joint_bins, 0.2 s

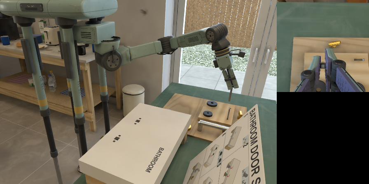R joints -51 94 72 96 99 88 -37, 838 15 157, 42 -6 -91, -15 -99 0, 7. Torso joints 591. Base. Camera 710 -949 529, -29 86 -42, 95 32 -1

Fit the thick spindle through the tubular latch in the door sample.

129 133 124 148 124 134 106 0 128 128 128 128
